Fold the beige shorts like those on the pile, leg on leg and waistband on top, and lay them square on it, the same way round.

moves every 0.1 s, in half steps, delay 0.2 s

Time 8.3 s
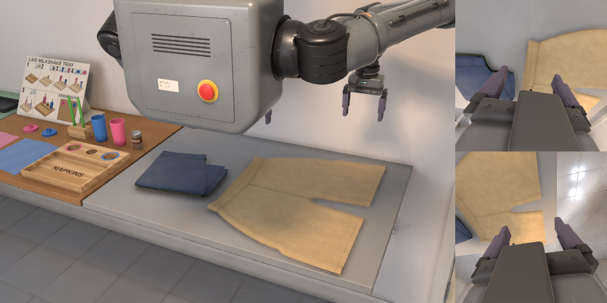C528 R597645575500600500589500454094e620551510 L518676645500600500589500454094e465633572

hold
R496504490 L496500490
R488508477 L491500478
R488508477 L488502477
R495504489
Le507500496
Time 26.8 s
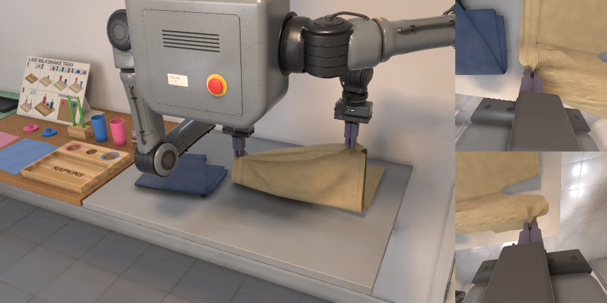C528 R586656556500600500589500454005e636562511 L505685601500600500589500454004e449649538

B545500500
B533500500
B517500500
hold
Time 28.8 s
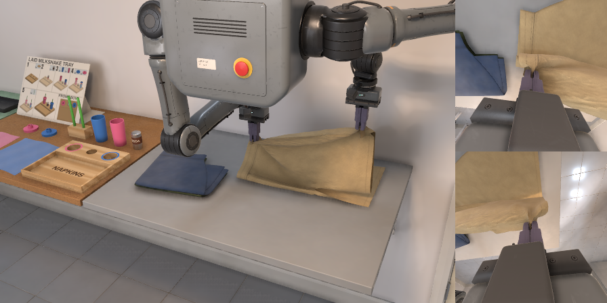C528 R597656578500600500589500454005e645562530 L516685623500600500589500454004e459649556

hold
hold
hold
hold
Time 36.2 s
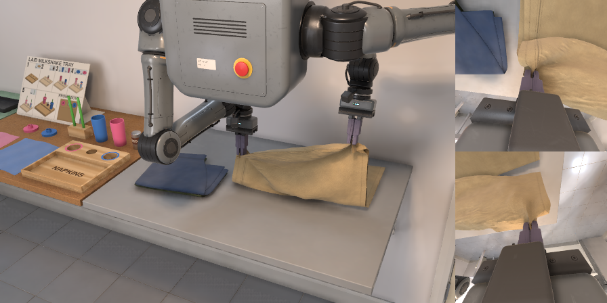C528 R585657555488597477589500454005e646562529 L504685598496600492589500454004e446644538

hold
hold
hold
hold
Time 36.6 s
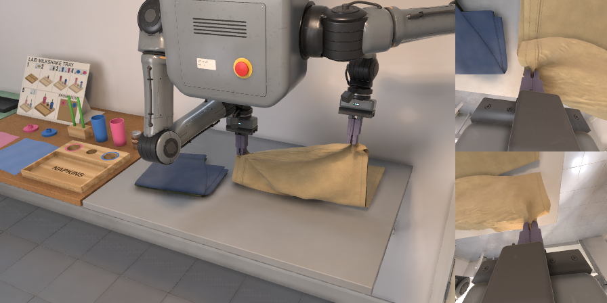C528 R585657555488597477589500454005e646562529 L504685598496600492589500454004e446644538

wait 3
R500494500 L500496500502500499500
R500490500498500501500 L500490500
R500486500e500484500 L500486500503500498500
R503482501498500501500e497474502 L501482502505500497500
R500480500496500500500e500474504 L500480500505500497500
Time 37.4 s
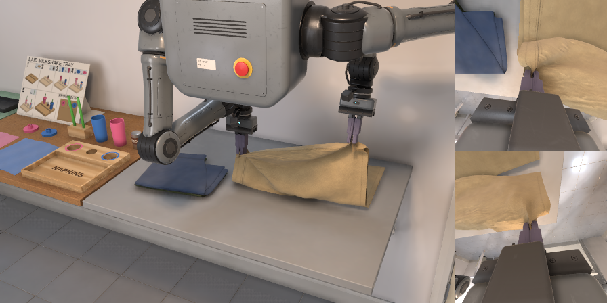C528 R585655555488596476589500454005e646561528 L504684598497600493589500454004e446644537

R500480500496500500500e497478507 L500480500503500498500
R500480500497500502500e501484497 L498482501504500500500
R500482500e500488496 L500482500506500499500
R500486500498500501500 L500486500
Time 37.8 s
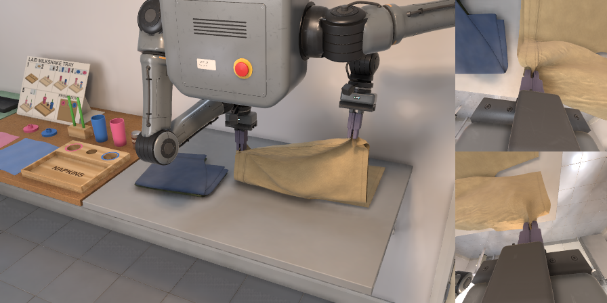C528 R585652555487596474589500454005e645557529 L504680598499600496589500454004e445644537

R500488500497500499500 L500488500502500499500
R503492501 L500494500502500499500
R500498500498500501500
hold
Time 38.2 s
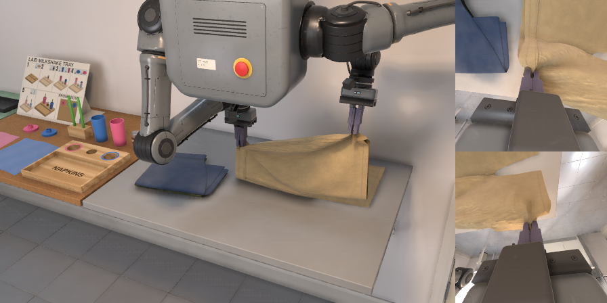C528 R585648555486595473589500454005e645555529 L504677598500600499589500454004e444644537

hold
hold
R501504502 L501502502
R503510505 L502508503
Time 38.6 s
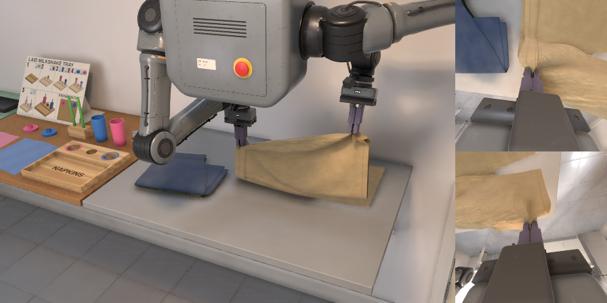C528 R585648555486595472589500454005e645554529 L504677598500600500589500454004e443643537

R504514507 L501512506498500501500
R504514507 L501512506
R504516507498500501500 L503512505497500502500
R505518508 L503514505
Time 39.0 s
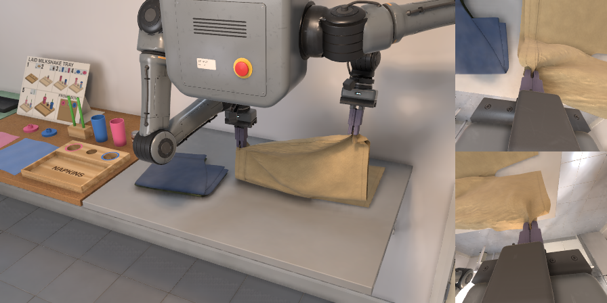C528 R585650556486595472589500454005e645556530 L504678599499600499589500454004e444644537

R506520510498500501500 L504516507498502501500
R507522512 L503516508497502502500
R507524515498500501500 L504518510497500502500
R508524516 L505518511497500502500
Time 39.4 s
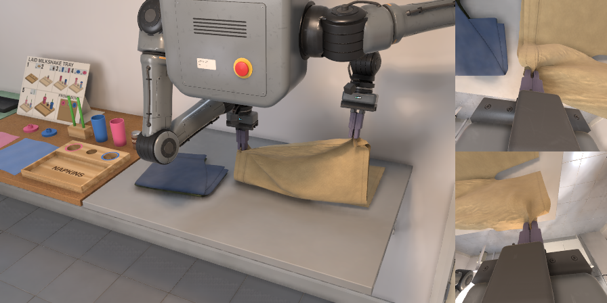C528 R587655558485594471589500454005e644558532 L505682600498600497589500454004e446645539

R508526516498500501500 L505518511497500502500
R509526518 L506518510496500500500
R511528521498500501500e492510521 L506518510497500502500
R512530523e492508524 L506518513497500502500e521504511
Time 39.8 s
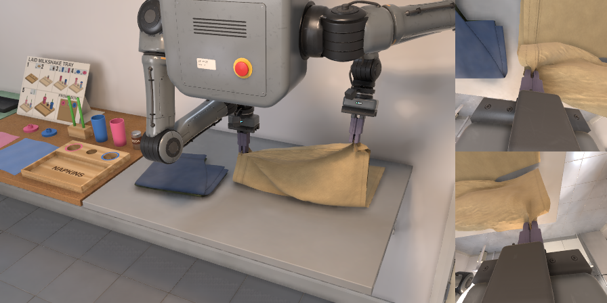C528 R588660561484594470589500454005e644561535 L506686602497600494589500454004e448645541

R514532526498500501500 L508520516495500503500e525506513
R515532528496500500500 L510520515495500503500
R516532533 L509518518495500503500
R516534533498500501500 L506520517495500503500
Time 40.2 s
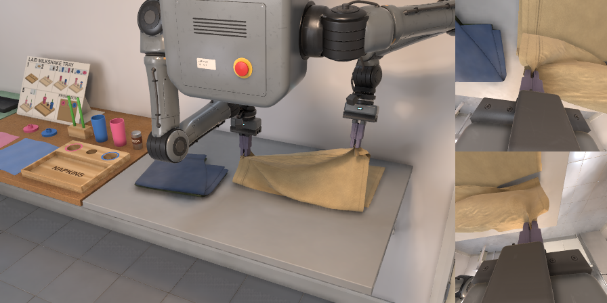C528 R591668567483593468589500454005e641564542 L508691606495599490589500454004e453646545

R517534532 L508520516494500501500
R517534534498500501500 L509518518494500501500
R518536536 L510518520495500503500
R518536536 L510518520495502503500
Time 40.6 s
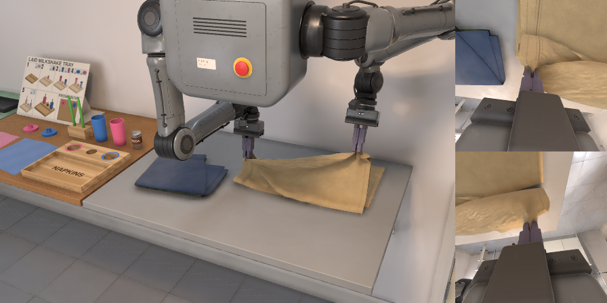C528 R594674573483592466589500454005e639567547 L509695609493599486589500454004e456647548

R518536536500500500500 L509518518495502503500
R517536534 L510518515495500503500
R517536534502500499500 L509518518495500503500
R517538534 L509518518495500503500
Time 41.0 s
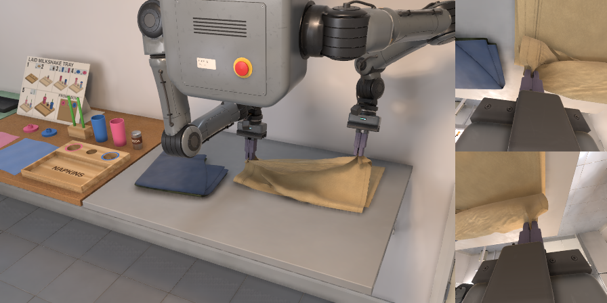C528 R599683582482592465589500454005e634573555 L512699614490598481589500454004e461648555

R518538536503500498500e481532519 L508518516495500503500
R517536534503500498500 L510518515494500501500
R517534532503500498500 L510516515494500501500
R519534533503500498500 L511514517495500503500
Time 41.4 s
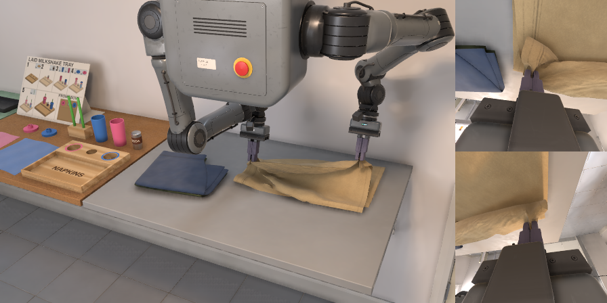C528 R602691589483592466589500454005e631578559 L513703617488597478589500454004e464648559

R516534533503500498500 L508516516495500503500
R515530531503500498500 L508516516495500503500
R514528529503500498500 L508512516495500503500
R515526528503500498500 L510512515495500503500
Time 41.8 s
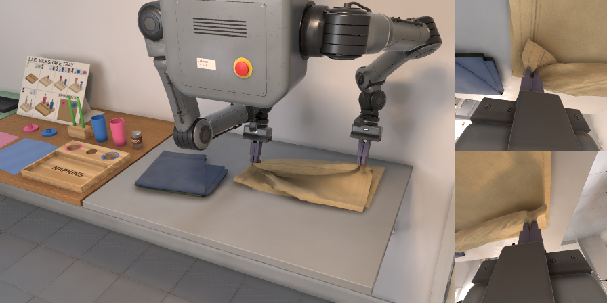C528 R606698596484593468589500454005e625584564 L515707620486595473589500454004e468648565

R514526526505500497500 L508512516494500501500
R513524525 L508510516494500501500
R512522523503500498500 L508510516495500503500
R512520523505500497500 L508510516497502502500
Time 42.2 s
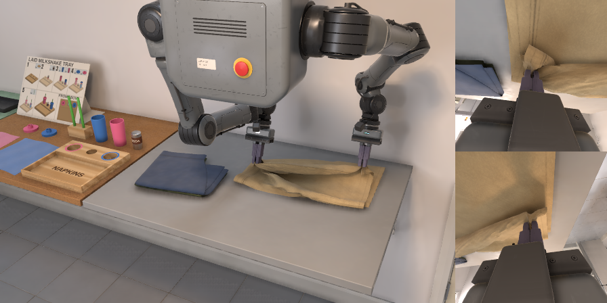C528 R609705602485594470589500454005e620588568 L517710624484594469589500454004e471647571

R511518521505500497500 L507508515497502502500
R510516520506500499500 L506508513497500502500
R509516518506500499500 L506508513497500502500
R511514517503500498500 L505506511497500502500
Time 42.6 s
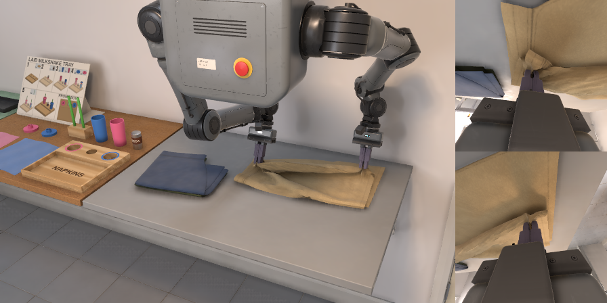C528 R611709607487595473589500454005e615592571 L519712627482592466589500454004e474646576

R507512515502500496500 L505504511497500502500
R506510513 L504504510
R504506507502500499500 L503502505
hold
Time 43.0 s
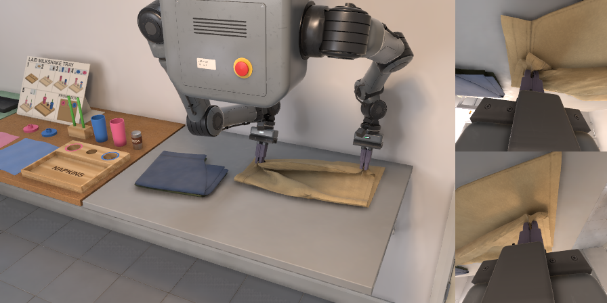C528 R613713611488596476589500454005e610596573 L520713630481591463589500454004e477645582

hold
hold
hold
hold
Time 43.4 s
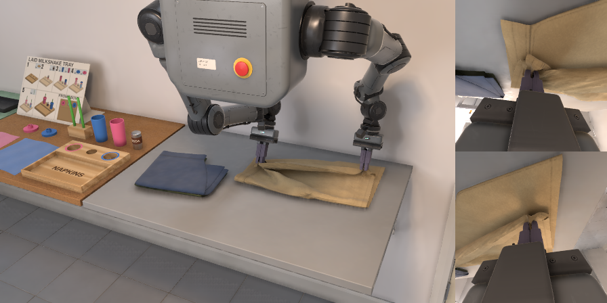C528 R613713612488597477589500454005e610596573 L521713630481591463589500454004e477645582

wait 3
R504500502 L501502502498500501500
R507500507 L499502503
R508502509 L499500506498500501500
R508504509 L499500506
R510504508 L499500506497502502500
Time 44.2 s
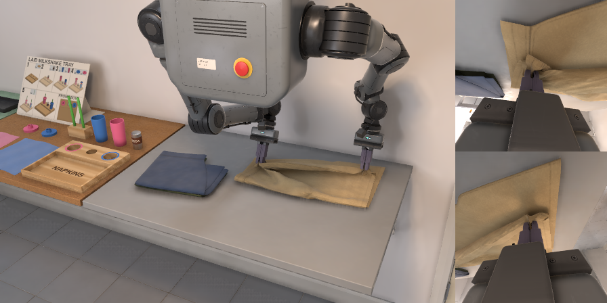C528 R615713613488597477589500454005e608597574 L521714631480590462589500454004e478644583

R511502510 L500502504
R511502510 L500502504498500501500
R510502508 L498502504498500501500
hold
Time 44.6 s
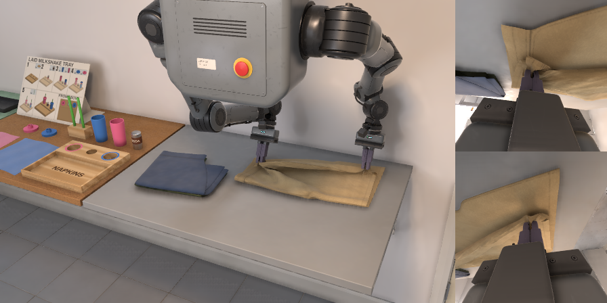C528 R616714615488596477589500454006e605599575 L521714632480589460589500454004e479644585

hold
hold
R506500499501502497517 L496500500500500500518
R506500499501502497531 L494500501500500500532
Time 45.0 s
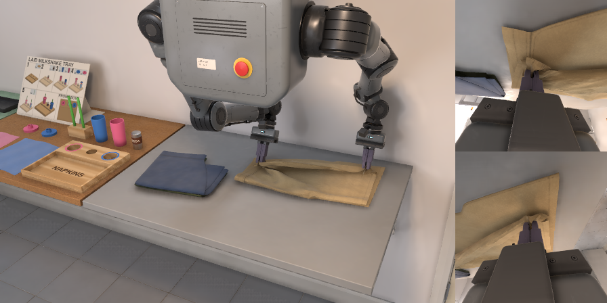C528 R617714616488596477589501454006e603600576 L521714632480589460589500454004e479643585

R509500499500500500500 L494500501
R511500498500500500540 L493500504499502503539
R504500500 L496500505
R503500501500500500515 L499500506502500499511
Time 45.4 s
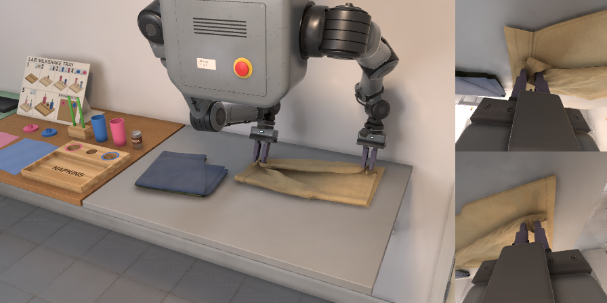C528 R618714615488597477589500454032e603600576 L520714633479589459589500454036e479643586

R504500507503500498500 L502500511503500498500
R509500514507500496500 L505500516505500497500
R513498520508500495500 L511498521508500495500
R514498522510500494500 L510496524511500495500
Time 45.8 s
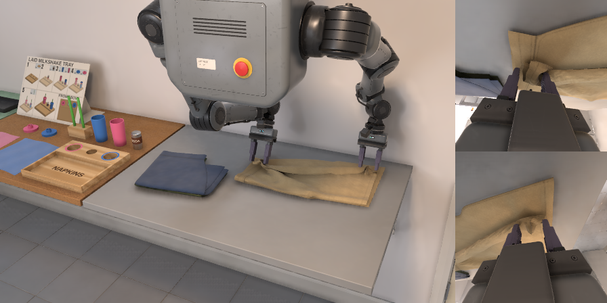C528 R619714617489597480589500454047e604600575 L520714635480590461589500454047e478643587

R512496523513500494500 L512494526513500494500
R512492523513500494504 L513492528513500494504
R512490523512500493500 L514490526514500491500
R511490521515500493505 L513486525514500491505
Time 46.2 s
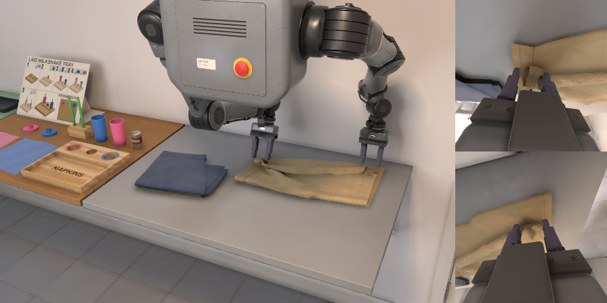C528 R622713621493599487589500454047e607598574 L522713640484594469589500454047e478643588

R509486518515500493500 L513482520515500493500
R511478517512500493504 L513478518515500493500
R503472519511500495500 L511476517514500491500
R502470515511500495500 L510474515512500493503
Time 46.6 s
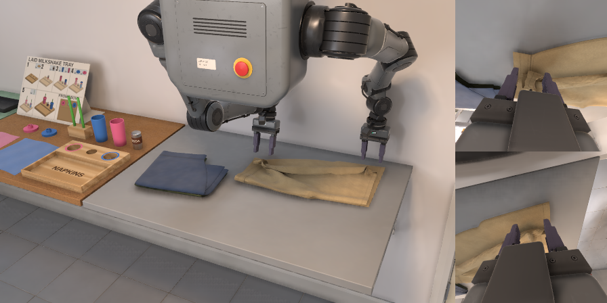C528 R624710625499600497589500454053e614594571 L526709645489597479589500454052e476644587

R502470511510500496500 L511472510511500495500
R501472509507500496503 L510472508510500496500
R498474508507500496500 L506476506507500496500
R499478506 L503480505507500496500
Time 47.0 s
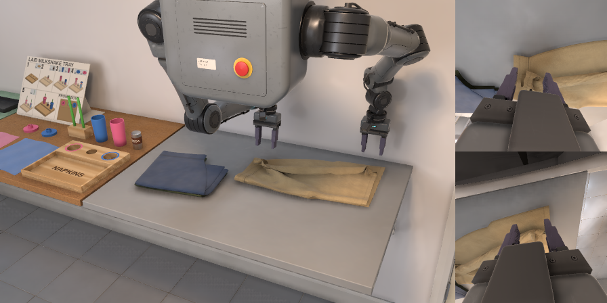C528 R625703629503600505589500454056e622588567 L528703648494599489589500454055e474645585

R501488502502500499500 L503490501
R500496500
L500500500
hold
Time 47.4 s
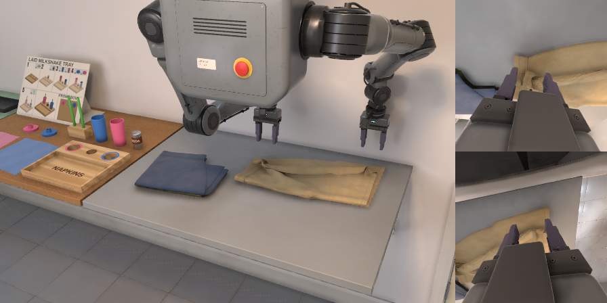C528 R625700630504600508589500454056e623585565 L529700649496600492589500454055e473645584

hold
hold
hold
R499502498
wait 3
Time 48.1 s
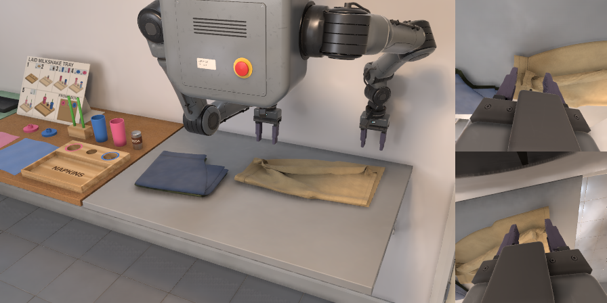C528 R624700629504600507589500454056e624585565 L529700649496600492589500454055e473645584

R489500493500500500504 L501500490502496499505
R476500484500498500510 L501500478503492498511
R466502476498498501500 L499500468504490500500
R460502473498498501513 L501500464506488499518
R456500471498498501500 L501500460505486497500
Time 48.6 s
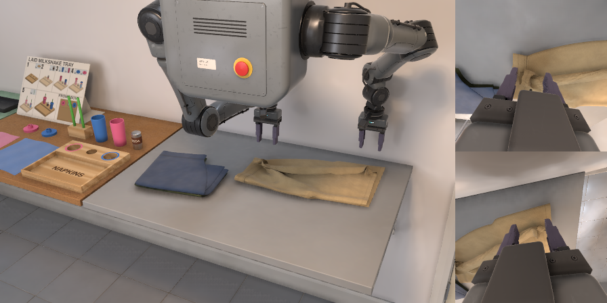C528 R622700628504600507589500454060e625585564 L529700646497600493590500457055e472646582

R453502466497498502507 L501500452505486497510
R452504464497498502500 L500500451504484500500
R452504462497498502505e506498494 L499500449504484500505
R453504463497498502500 L501500450503486498500
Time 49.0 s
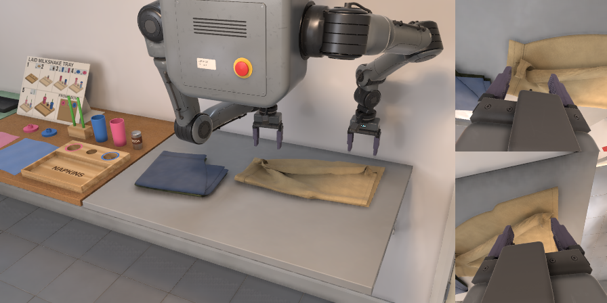C528 R612700621503600506590500456080e627585561 L529700637499600497594500466079e466648575

R456504464497498502504 L501502450502486499505
R458512463497498502500 L500506451500486500500
R462518465497498502503 L498512452500486500503
R465524467497498502500 L499520458500488500500
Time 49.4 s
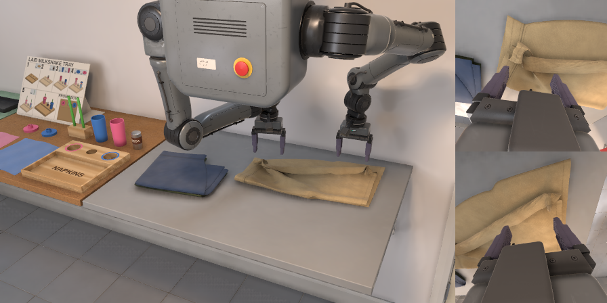C528 R602701613502600503590500457089e628586559 L529700626500600500597500477089e459649569

R471526473497498502500 L502526461500490500500
R476524477 L501524468500492500500
R481520481498500501500 L500520474
R491510489 L499512487497498499500
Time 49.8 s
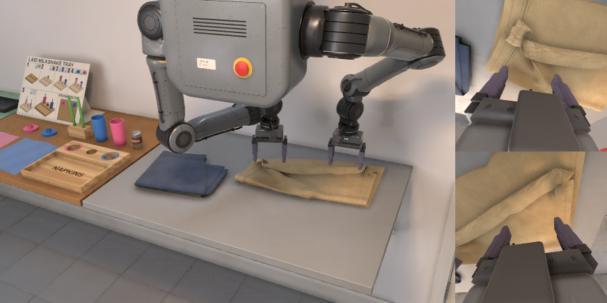C528 R594707605500600501591500459092e627591558 L529705616500600501599500487092e453649566

L500504496
L501500502500500500500
hold
hold
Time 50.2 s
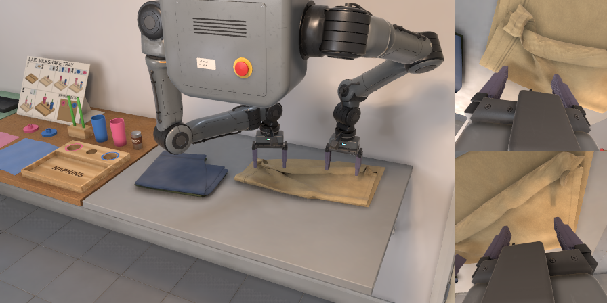C528 R592709603500600500591500458092e627592558 L529707613500600499599500489092e452649565

hold
hold
R501500502
Re499494506
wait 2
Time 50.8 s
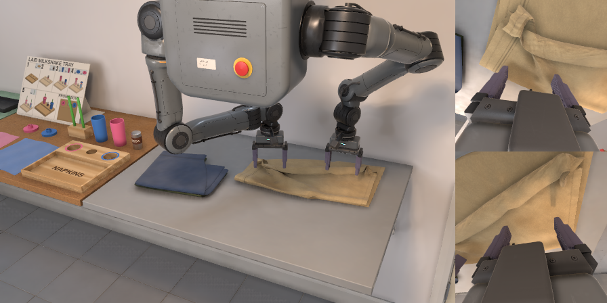C528 R592709603500600500591500458092e627592558 L529707613500600500599500489092e452649565

hold
R500506500 L502506499
R500512500 L500514500
R500516500 L498518501
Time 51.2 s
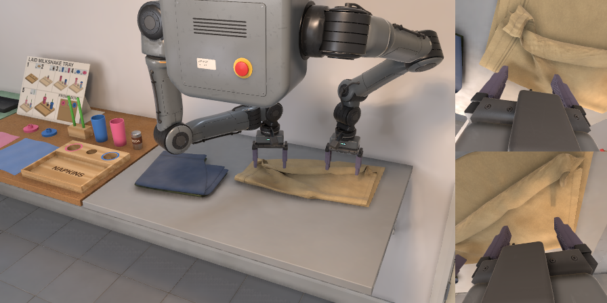C528 R592709604500600500591500458092e627591559 L529707613500600500599500489092e453649565

R498518501 L498518501
R500520500 L501520502
R501518502 L501520502
R501518502 L499518503
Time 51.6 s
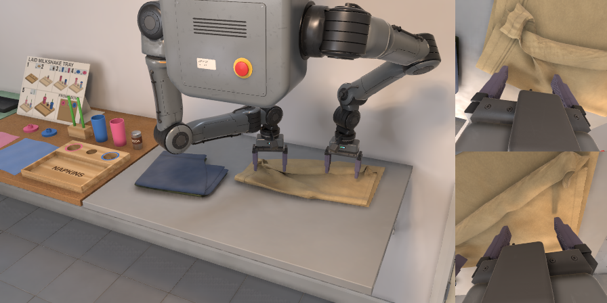C528 R592713604500600500591500458092e626593559 L529711613500600500599500489092e452649565

R501516502 L499518506
R502514503 L499518506
R503512505 L501514506
R504512507 L502512511
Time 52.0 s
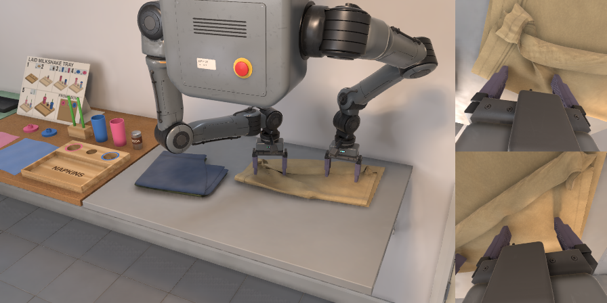C528 R592716604500600500591500458092e624596560 L529715614500600500599500489092e453649566

R505510508 L501512513
R505506511 L503508517
R507504515 L503506519
R507502519 L502504522
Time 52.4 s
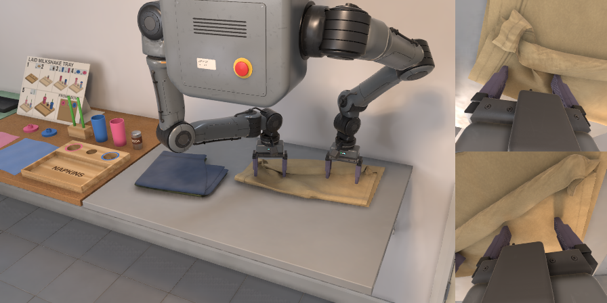C528 R593719606500600500591500458092e622598561 L529718617500600500599500489092e455649568

R511500521 L502502522
R513500525502500499500 L503502527
R516500530503500498500e490494514 L503502531
R515498531 L502502529
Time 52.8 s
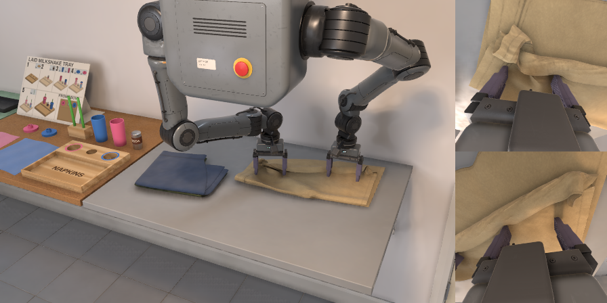C528 R596719610500600501591500458092e620598563 L530719622500600500599500489092e458649570

R515498531503500498500 L503500531
R514500529 L503500531
R515502528503500498500 L503500531
R516500530503500498500 L504500533
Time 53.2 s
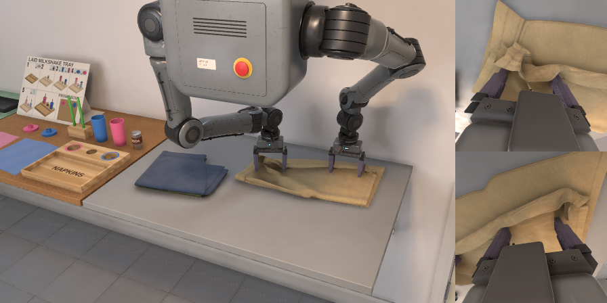C528 R599719617501600503591500459092e617598566 L531719629500600499599500489092e461649574

R515500528503500498500 L504502533
R516500530503502498500 L502500534
R517500532504502500500 L501500535
R516500533506502499500 L503500536
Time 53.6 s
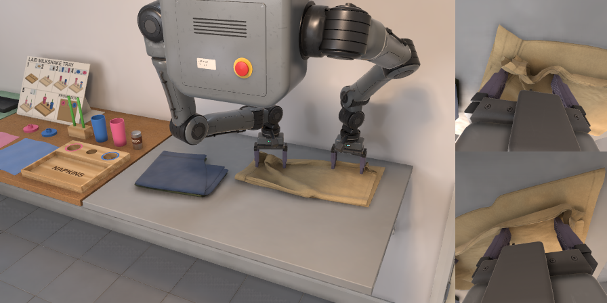C528 R602719623502600505591500458092e615598567 L531719635500600499599500489092e464648577

R517500532505502497500 L503502536
R516500530505502497500 L503500536
R515498531505502497500 L503500536
R516498530505502497500e482500516 L502502534
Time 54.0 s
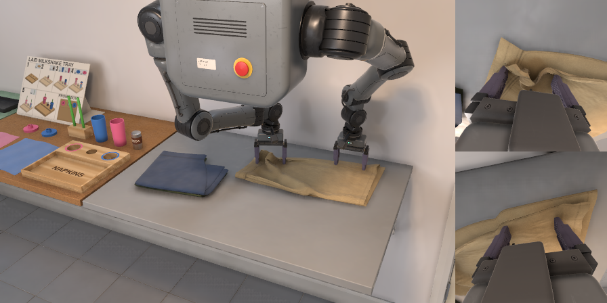C528 R606719630504600508590500457092e612599569 L532719643500600499599500489092e467647582

R515500528503502498500 L501502532
R513500525504502500500 L502500529
R510500520506502499500 L502500529
R512498519505502497500 L503502527
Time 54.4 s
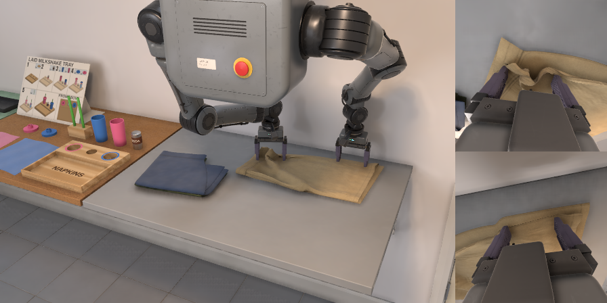C528 R609719637506599512589500455092e607600572 L533719651500600499599500489092e471645588

R509500518503502498500 L502500525
R507500515503500498500 L500500523
R505500511503500498500 L501500521
R505500508503502498500 L502502518
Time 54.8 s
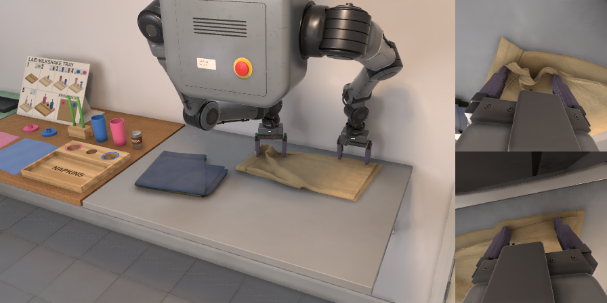C528 R611719640507599515589500454092e606601573 L533719656500600499599500488092e473643591

R503498505503500498500 L503498517
R502490503503500498500 L501492513
R502482503 L503484512
R502478503502500499500 L502478511
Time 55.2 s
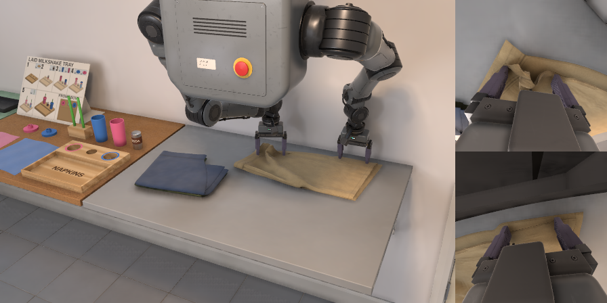C528 R612718642509598518589500454092e606601573 L533719660500600499599500489092e475641595

R502474503502500499500 L501472509
R501472502502500499500 L501472506
R500474500502500499500 L501474506
R501476502 L501476506
